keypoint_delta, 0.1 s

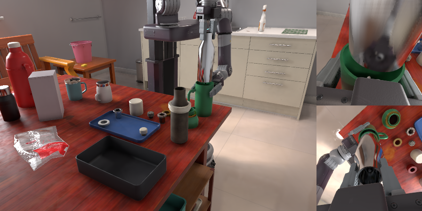R 207 146 1018, 0 100 0, -86 0 -51, 41. L 195 390 1005, -63 22 -74, -76 0 65, 87. Base. Camera 1252, -1 41 91, 100 3 0

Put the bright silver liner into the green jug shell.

R500514500495500497506500503 L500500500511501491490500509
